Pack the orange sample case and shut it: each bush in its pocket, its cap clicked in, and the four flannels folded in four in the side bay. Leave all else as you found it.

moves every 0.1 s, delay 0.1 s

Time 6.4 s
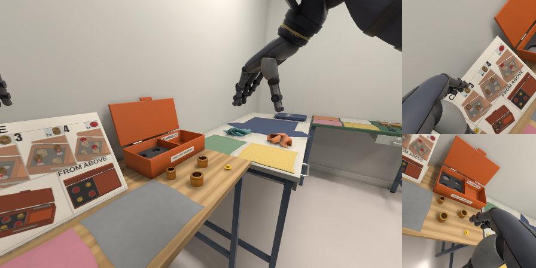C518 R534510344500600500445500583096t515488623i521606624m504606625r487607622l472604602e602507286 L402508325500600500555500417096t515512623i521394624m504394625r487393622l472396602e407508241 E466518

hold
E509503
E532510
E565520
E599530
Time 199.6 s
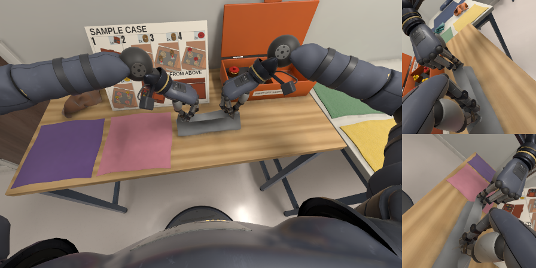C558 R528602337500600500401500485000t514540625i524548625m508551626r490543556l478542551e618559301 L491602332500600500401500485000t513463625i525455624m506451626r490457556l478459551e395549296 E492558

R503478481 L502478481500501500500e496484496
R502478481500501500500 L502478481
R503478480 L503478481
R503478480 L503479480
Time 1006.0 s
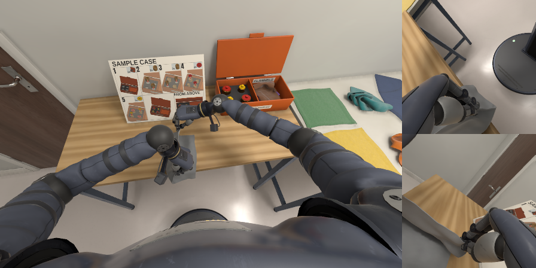C558 R479647351454589499411454499000t516544624i525549625m506545624r490543556l478542551e580605302 L480647301454589499411454499000t518455625i526449626m506455624r490457556l478458551e410608276 E492558

R517516500500500513500 L518515500500500513500
R517517500500500513500 L517516500500500512500
R515517500500500511500 L516517499500500511500
R514518500500500509500 L514518499500501509500e524498512
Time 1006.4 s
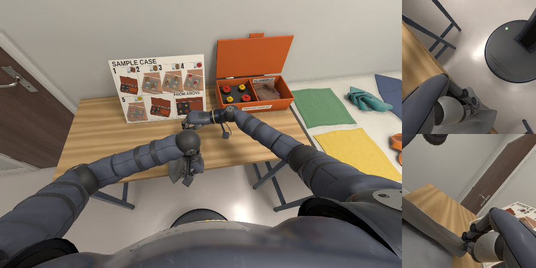C558 R486653351438579499421438499000t516544624i525549625m506545624r490543556l478542551e580612293 L486654301437578499422437498000t518455625i527449626m506455624r490457556l478458551e425610282 E492558

R511518500500500508500 L512518500500501507500e519494512
R510517501500500506500 L510516501500500505500e516497508
R507513500500500504500 L507512500500500503500
R503506500 L503506500
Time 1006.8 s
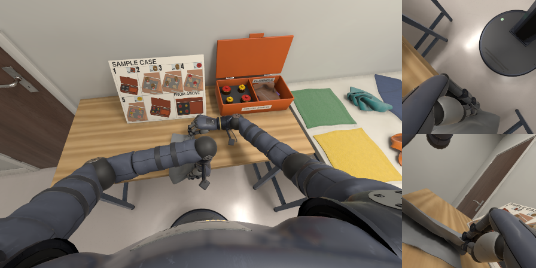C558 R490660351430572499428430499000t516544624i525549625m506545624r490543556l478542551e576615291 L491661301430571499429430499000t517455625i527449626m506455624r490457556l478458551e432609285 E492558

L501501499500500500500
hold
hold
L500500500
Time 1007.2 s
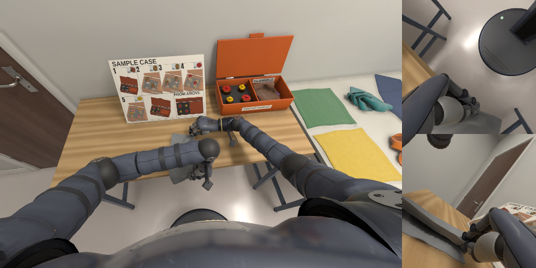C558 R490661351430571499429430499000t516544624i525549625m506545624r490543556l478542551e576615291 L492661301429571499429429499000t517455625i526449626m506455624r490457556l478458551e432609285 E492558

hold
hold
hold
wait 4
R501500499500498500500 L504501499500498500500
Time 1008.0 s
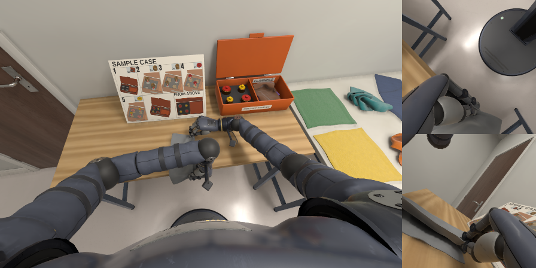C558 R490661351430571499429430499000t516544624i525549625m506545624r490543556l478542551e576615291 L491661301429571499429429499000t517455625i526449626m506455624r490457556l478458551e432609285 E492558

R501500499500496500500 L508503499500496500500
R501500499500495500500 L510504499500495500500
R501500499500495500500 L509503499500496500500
R501500499 L506502499500497500500
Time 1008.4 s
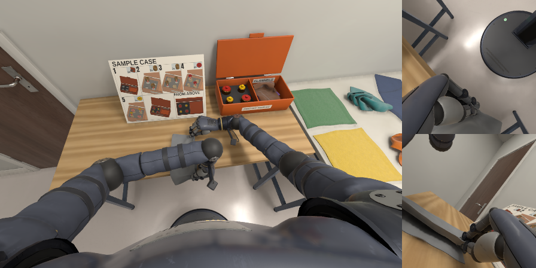C558 R491661350430571495429430495000t516544624i525549625m506545624r490543556l478542551e574614293 L495663300429571495430429495000t517455625i526449626m506455624r490457556l478458551e436610285 E492558

hold
hold
hold
Rm498483488 L499499500
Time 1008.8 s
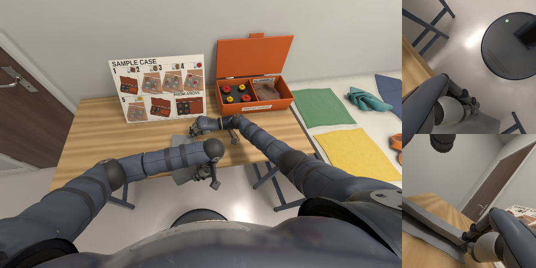C558 R491661350430572494429430494000t516544624i525549625m506545624r490543556l478542551e574614294 L496663300430571494430429494000t517455625i526449626m506455624r490457556l478458551e436610285 E492558

R500499500t503530484i494486493m499490493r500499502l500499501 Lt502468482i493516492m499510492r500501502l500501501
R499498500t501506496i499502499m500508500r500498506l501497503 L499498500t499494495i498498499m500493498r500502506l501501503
R499498500t499486500i499516500m501517501r500498505l501498507 Lt498515499i499485500m501479501r500501506l500501505
R499498500t499481500i499518500m501521501r500498507l501499505 L499498500t499521500i500485500m501479502r500501508l501501505
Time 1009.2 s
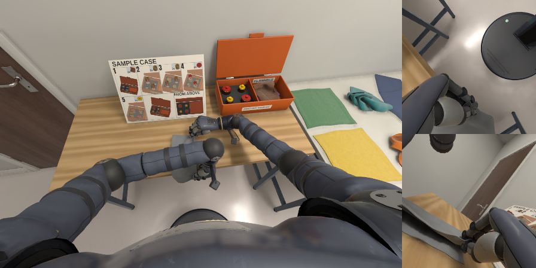C558 R491660350430572494429430494000t517543623i526555626m506551624r490541560l479539554e574614294 L495662300430571494430429494000t518455623i525442627m506449622r490459561l478460554e436610285 E492558

Rt498479501i498516499m501521501r500499505l500500503 Lt496524501i498488498m501478503r500501505l500501503
R499498500t499490501i499507500m500510501r500500504l500500502 L500498500t498512500i499495499m500491501l500500502
Rt500498501i499501500m500502501r500500502 Lt500502500i500500499m500499500l500500502
Rt500502500l500500502 L500498500r500500501
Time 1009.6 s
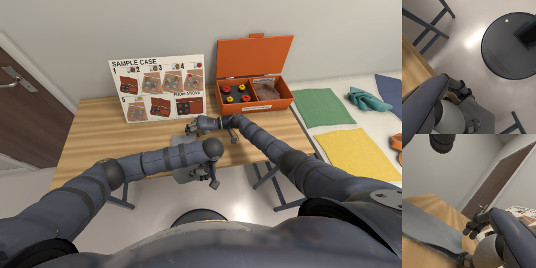C558 R490660350430571494429430494030t515524624i524569625m506570625r490540565l478539558e574614294 L495662300430571494430429494030t515476624i523432625m506430625r490460565l478460557e436610285 E492558

R500499500t500502500 L499498500
Ll501500501
hold
hold
R506499500 L506500500l500501501
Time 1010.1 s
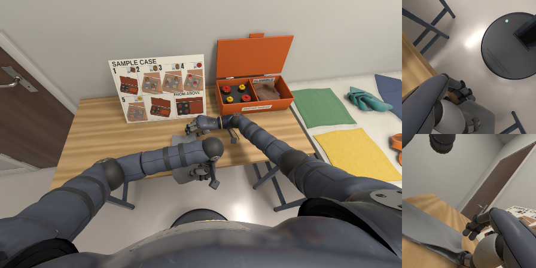C558 R490659350430572494429430494027t515526624i523568625m506568626r490540566l478539559e574614294 L495661300430571494430429494027t515474624i524432625m506432625r490460566l479460559e436610285 E492558

R513498501 L513499501
R518498502 L519498502
R520497503e513495501 L520496503
R521494502500500499500 L517493505501499497500
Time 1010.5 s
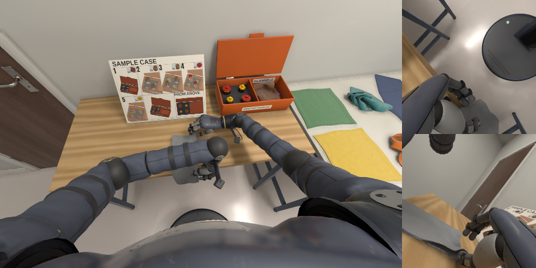C558 R496659351430571495429430494027t515526624i523568625m506568626r490540566l478539559e578613293 L501661301429571494430429494027t515474624i524432625m506432625r490460566l478461560e442609286 E492558

R519490501500500497500 L513489506502497493500
R518486500500501494500 L509484508502495489500
R517483499501502492500 L505480509502493486500
R517482498501502492500 L502479510503492485500
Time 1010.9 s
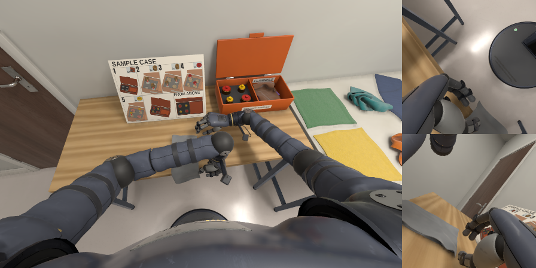C558 R505654352435576496424435495027t515526624i523568625m506568626r490540566l478539559e589609292 L506656304439578492422438489027t515474624i524432625m506432625r490460566l478461560e440609287 E492558

R516484497500503492500 L499481509503491486500
R514487497500503493500 L496485508504489488500
R512489496500504494500 L493489507504487491500
R511491495499504494500 L490492505504485493500
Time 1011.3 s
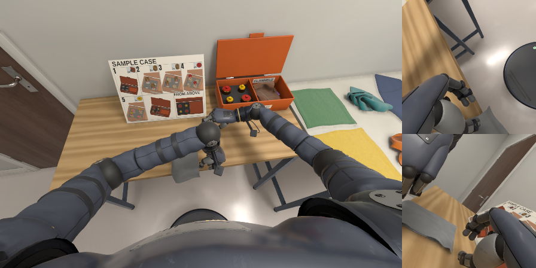C558 R511648351444583499417444497027t515526624i523568625m506568626r490540566l478539559e599605289 L506648307457589489415455473027t515474624i524432625m506432625r490460566l478461560e432610284 E492558

R510493495499504494500 L488493504505484494500
R509494495499505494500 L488494504505485494500
R509494495500505494500e518487496 L488494504505485494500
R510494494500504495500e517486496 L487494504504484494500
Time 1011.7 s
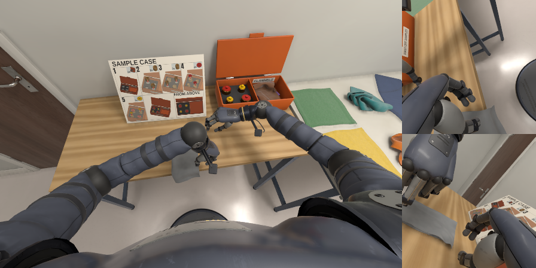C558 R516645348452587501413452504027t515526624i523568625m506568626r490540566l478539559e606600287 L502646309468594486419466452027t515474624i524432625m506432625r490460566l478461560e424612278 E492558

R510493495500504495500 L488494504504484494500
R509494494499505494500 L488494504505485494500
R509494495499505495500 L488494503505485495500
R509494495500505495500 L488494503505485495500
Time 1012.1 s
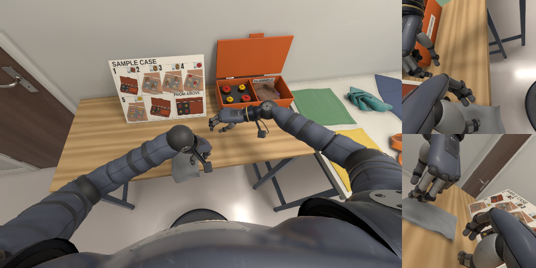C558 R520643346459591504409459511027t515526624i523568625m506568626r490540566l478539559e613595286 L497643311480597487430477432027t515474624i524432625m506432625r490460566l478461560e418615272 E492558

R509494495500505494500 L488494503504485494500
R509494495499504494500 L488494504504485494500
R508494495499504495500 L489495503504486495500
R506495496500503496500 L491496502504488496500
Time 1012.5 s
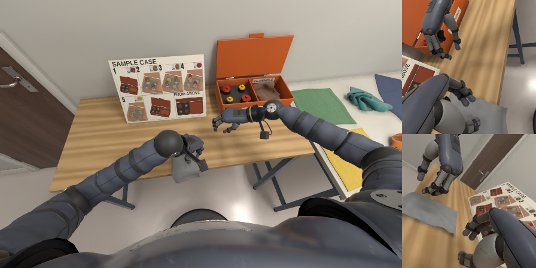C558 R524641344467594506407466517027t515526624i523568625m506568626r490540566l478539559e618589285 L493641313491599490446487417027t515474624i524432625m506432625r490460566l478461560e414616265 E492558

R505497496500502497500 L493497502503491497500
R503498498
R501499500500501500500 L499499500
L500500500500500500500
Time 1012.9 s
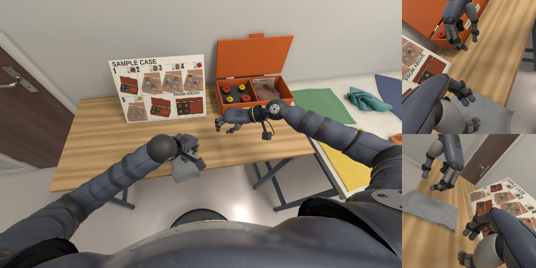C558 R526640343470595507407470520027t515526624i523568625m506568626r490540566l478539559e619587284 L490640314496600492454491411027t515474624i524432625m506432625r490460566l478461560e413617263 E492558

L500500500
Lt500505500i500495500m500495500
L499501498501497500500t500513500i500487500m500487500
L499503497503494499500t500521500i500479500m500479500
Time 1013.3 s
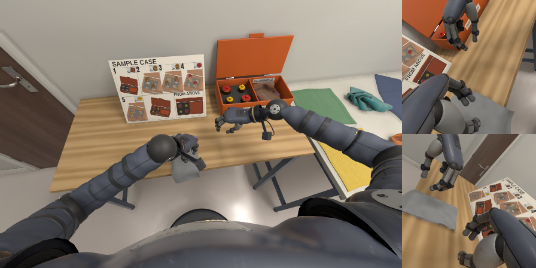C558 R526640343470595507407469520027t515526624i523568625m506568626r490540566l478539559e619587284 L490640313496600493456492411036t515479624i524428625m506427625r490460566l478461560e413617262 E492558

L498504495505491499500
L497505494507489499500i500490500
L497506494508488499500
L497506494508487499500
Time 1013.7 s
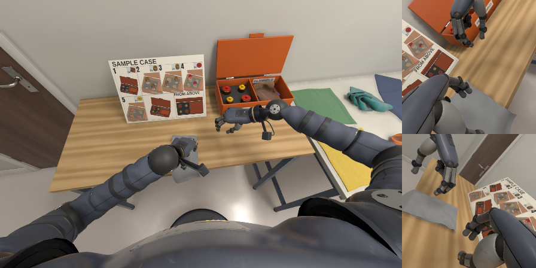C558 R526640343470595507407469520027t515526624i523568625m506568626r490540566l478539559e619587284 L489642312498600502470501405069t515495624i524411625m506411625r490460566l478461560e413620255 E492558

L497506493508486499500
L497506493508486499500e503507482
L497507493508487499500
L496507493508487499500
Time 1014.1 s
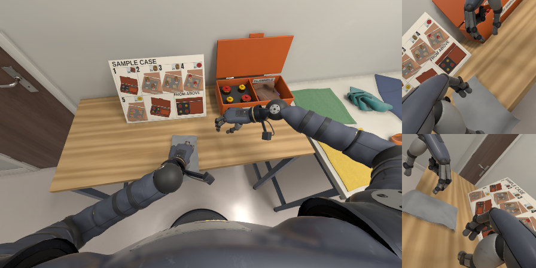C558 R526640343470595507407469520027t515526624i523568625m506568626r490540566l478539559e619587284 L488645309499599513490513401070t515496624i524410625m506411625r490460566l478461560e415623247 E492558

L497508492509487499500
L498509491510488499500
L498510491512490499500
L499511490513493500500
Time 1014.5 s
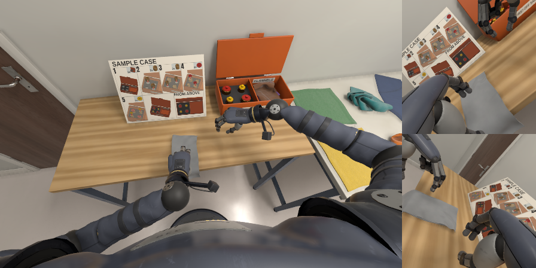C558 R526640343470595507407469520027t515526624i523568625m506568626r490540566l478539559e619587284 L487648306497596527507527404070t515496624i524410625m506411625r490460566l478461560e417626237 E492558

L499512489515496501500
L499513488516498501500
L500513488516499501500e494498487
L501513489516500502500
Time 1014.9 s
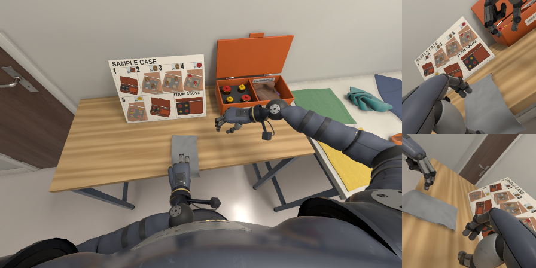C558 R526640343470595507407469520027t515526624i523568625m506568626r490540566l478539559e619587284 L487653302494588548511548413070t515496624i524410625m506411625r490460566l478461560e415625230 E492558

L501513490515501502500
L501513490515502502500
L501513490516502502500
L501514490516502501500
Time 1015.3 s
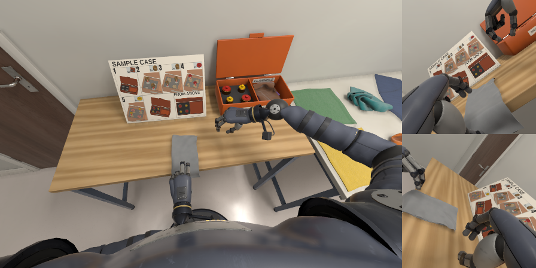C558 R526640343470595507407469520027t515526624i523568625m506568626r490540566l478539559e619587284 L487658298493574567507567426070t515496624i524410625m506411625r490460566l478461560e415625227 E492558

L501513491515501501500
L500513492515501501500
L501513492516501501500
L501513493516501501500
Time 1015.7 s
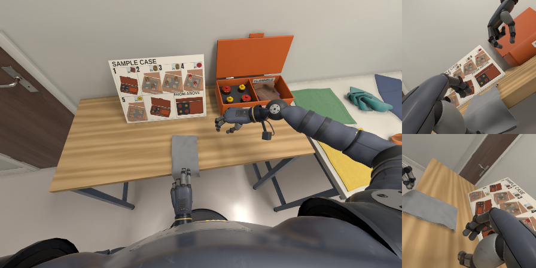C558 R526640343470595507407469520027t515526624i523568625m506568626r490540566l478539559e619587284 L487663295494556582505583444070t515496624i524410625m506411625r490460566l478461560e418626226 E492558

L501513493515501501500
L500513494515501502500
L501513495516501502500
L501514496516501501500
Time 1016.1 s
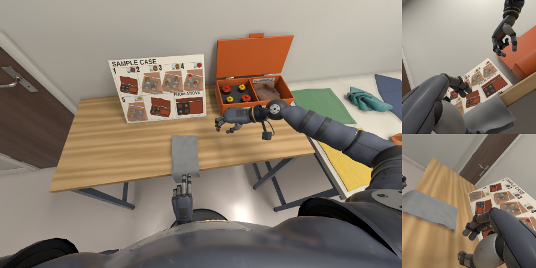C558 R526640343470595507407469520027t515526624i523568625m506568626r490540566l478539559e619587284 L488668293494535593502594465070t515496624i524410625m506411625r490460566l478461560e426629228 E492558

L500515501515501501500
L498516507514501501500
L498515510513500501500
L498512511511500500500
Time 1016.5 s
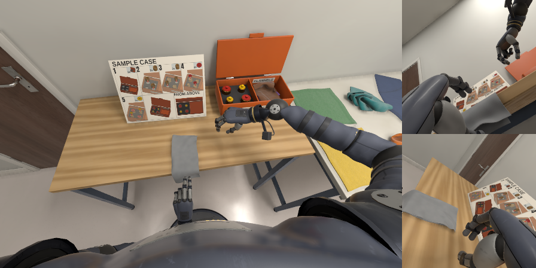C558 R526640343470595507407470520027t515526624i523568625m506568626r490540566l478539559e619587284 L487673295495514599501599486070t515496624i524410625m506411625r490460566l478461560e440631233 E492558

L499507507506500500500
hold
hold
hold
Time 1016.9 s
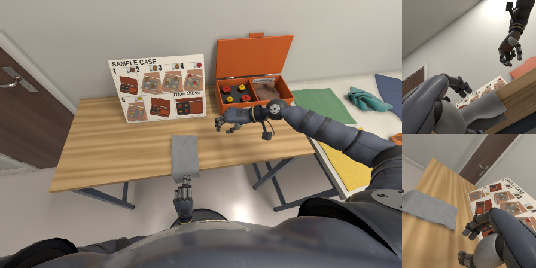C558 R526640343470595507407469520027t515526624i523568625m506568626r490540566l478539559e619587284 L487674297495508600501600492070t515496624i524410625m506411625r490460566l478461560e446631235 E492558

hold
L499500504t500504500i500497500m500496500
L499499509t500506500i500494500m500494500
L498499512
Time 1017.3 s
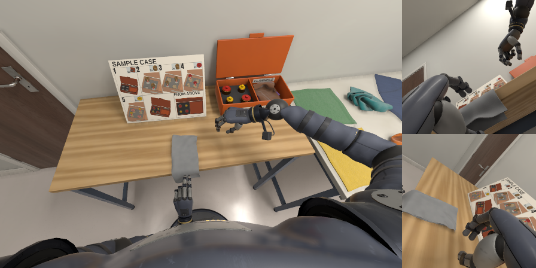C558 R526640343470595507407469520027t515526624i523568625m506568626r490540566l478539559e619587284 L487674299495509600501600491076t515499624i524408625m507407625r490460566l478461560e445631236 E492558

L498499512
L498500512
L498500512
L498500512
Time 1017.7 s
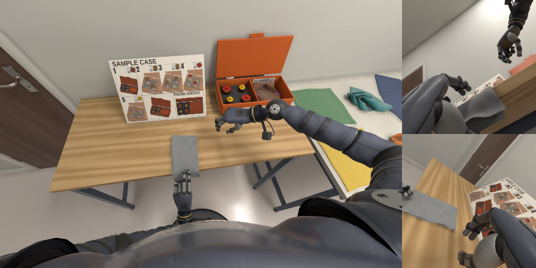C558 R526640343470595507407469520027t515526624i523568625m506568626r490540566l478539559e619587284 L486674304495509600500600491082t515502624i524405625m507405625r490460566l478461560e445631239 E492558

L499500512
L499500512
L498500511
L499500506
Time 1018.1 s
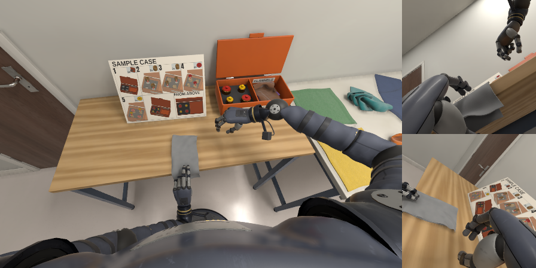C558 R526640343470595507407469520027t515526624i523568625m506568626r490540566l478539559e619587284 L485674309495509600501600491082t515502624i524405625m507405625r490460566l478461560e446630242 E492558

hold
hold
hold
hold
L500497500t500491500i500509500m500509500
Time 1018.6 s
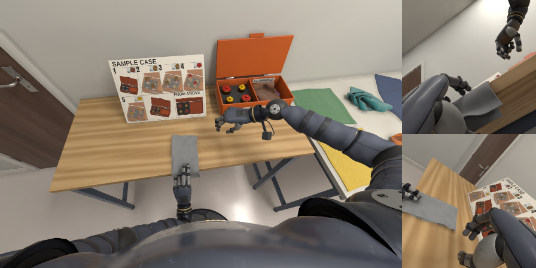C558 R526640343470595507407469520027t515526624i523568625m506568626r490540566l478539559e619587284 L485674309495509600501600491082t515502624i524405625m507405625r490460566l478461560e446630242 E492558

L500494499t500487500i500512500m500512500
L500495495t500487500i500512500m500512500
L500497492t500496500i500502500m500502500
L501498491t501483499i499508500m500508499r500500498l501499498
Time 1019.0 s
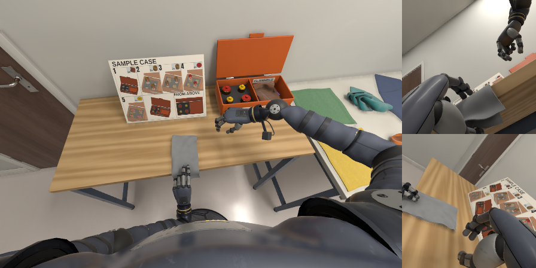C558 R526640343470595507407469520027t515526624i523568625m506568626r490540566l478539559e619587284 L486673307495509599501600491057t515489624i524417625m506417625r490460566l478461560e443630241 E492558

L502498490t500499500i500501500m500501500r500500499l501500500
L502498489t501484498i499510499m500510498r500500498l500500499
L501497489t499504500i501500500m500500501r500500501l500500501
L501496490499500500500
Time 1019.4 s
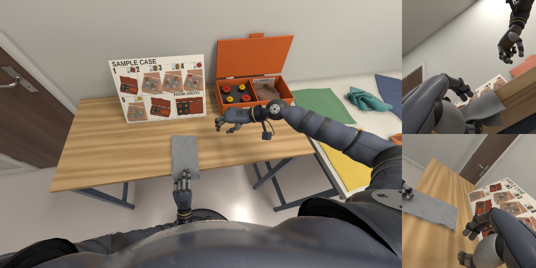C558 R526640343470595507407469520027t515526624i523568625m506568626r490540566l478539559e619587284 L486672303495509599501600491040t516478624i523423625m506423624r490460565l479461559e441631238 E492558

L501495491498500500500m500497501
L501494493497500500500i500499500
L501492494496500500500
L501491495495500500500
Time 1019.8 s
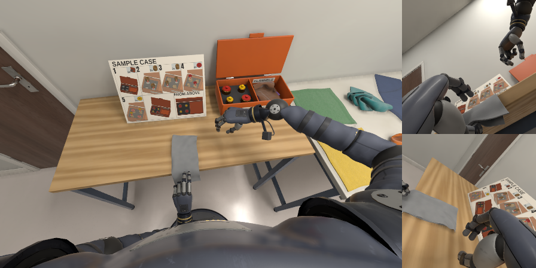C558 R526640343470595507407469520027t515526624i523568625m506568626r490540566l478539559e619587284 L487669300495513599501599487050t515485624i524421625m507420625r490460566l479461559e436630235 E492558

L500489497494500500500
L500489499492500499500
L500489501492500499500
L500493501495500500500
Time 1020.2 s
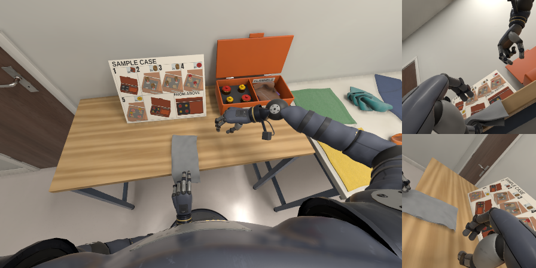C558 R526640343470595507407469520027t515526624i523568625m506568626r490540566l478539559e619587284 L487665299495524597501597476050t515485624i524421625m507420625r490460566l479461559e428629233 E492558

hold
hold
hold
L500499502498499500500t500495500i500505500m500505500
L500499503496499499500
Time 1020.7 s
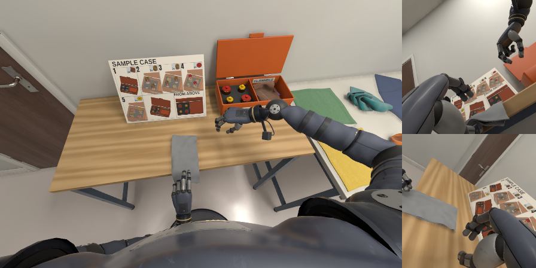C558 R526640343470595507407469520027t515526624i523568625m506568626r490540566l478539559e619587284 L487665299495526596501597474050t515485624i524421625m507420625r490460566l479461559e426629232 E492558

L499499504495499499500t500495500i500505500m500505500
L499500504496499500500t500496500i500505500m500505500
L499500503496500500500t500496500i500505500m500505500
L499500502495500500500i500505500m500505500
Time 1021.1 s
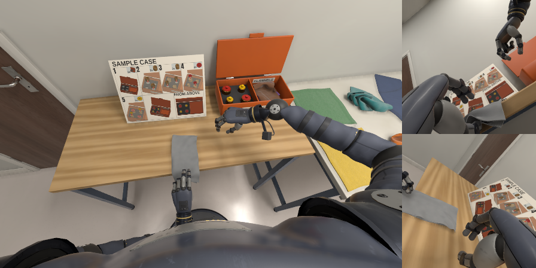C558 R526640343470595507407469520027t515526624i523568625m506568626r490540566l478539559e619587284 L487664301493532594502595468037t515480624i524427625m506427625r490460566l479461559e425628232 E492558

L499501502495500500500t500496500i500505500m500505500
L500501501496500500500t500496500i500505500m500505500
L500501500496500500500t500496500i500505500m500505500
L500501500497500499500t500496500i500505500m500505500
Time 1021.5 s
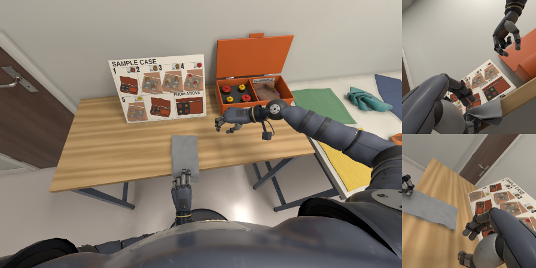C558 R526640343470595507407469520027t515526624i523568625m506568626r490540566l478539559e619587284 L487665302494539592502592461027t515475624i524434625m506434625r490460566l479461559e423628231 E492558

L500502499498500499500t500496500i500505500m500505500
L500502499498500500500t500496500i500505500m500505500
L500502499t500496500i500505500m500505500
L500502499t500495500i500506500m500505500
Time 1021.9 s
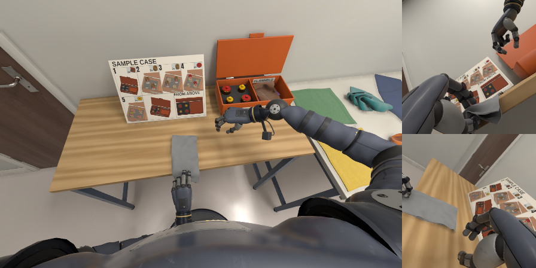C558 R526640343470595507407469520027t515526624i523568625m506568626r490540566l478539559e619587284 L487666301494542591503591458016t515471624i524440626m506440625r490460566l479461559e423628231 E492558

L500502498t500495500i500506500m500505500
L500501498t500495500i500506500m500505500
L500501498t500495500i500506500m500505500
L500502498t500495500i500506499m500505500
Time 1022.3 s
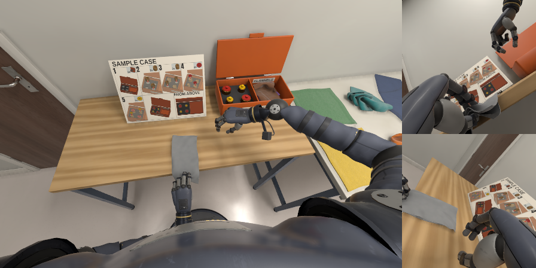C558 R526640343470595507407469520027t515526624i523568625m506568626r490540566l478539559e619587284 L486667301494542591503591458005t515466625i524446626m506446626r490460566l479461559e423628230 E492558

Lt500495500i500507499m500506500
Lt500494499m500506499
Lt500494499i499504499
Lt501479493i496509496m498510494r500500499l500500499
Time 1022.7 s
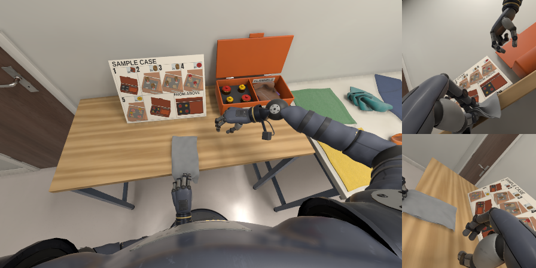C558 R526640343470595507407469520027t515526624i523568625m506568626r490540566l478539559e619587284 L486667300494542591503591458000t515465626i525451625m507449627r490460566l479461559e423628230 E492558

Lt504464484i494516493m497517490r500500497l500500497
Lt506454473i491522488m497523484l501500497
Lr500500497
Lt507455474i493523488m497522485r500500497l501499498
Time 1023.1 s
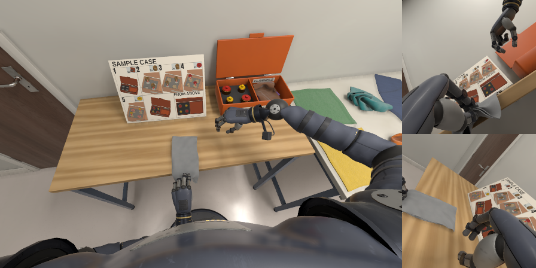C558 R526640343470595507407469520027t515526624i523568625m506568626r490540566l478539559e619587284 L487667300494542591503591458000t515464625i524450626m506450626r490460563l479461557e423628230 E492558

Ll501499498
Lr500500497l500500498
L500499499499500500500t506455474m497523485r500500497l500500498
L501494497496499500500l500500498e494498500
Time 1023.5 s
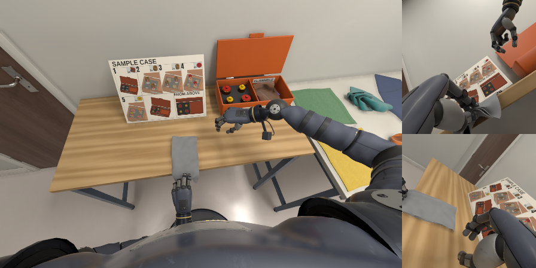C558 R526640343470595507407469520027t515526624i523568625m506568626r490540566l478539559e619587284 L487667300494542591503591458000t515463625i525450626m507450626r490460560l479460554e423628230 E492558

L501488494492499499500r500499497l500499498
L502484493489498499500l500499498
L502483491488498499500
L502482491488498499500r500499499l500499499
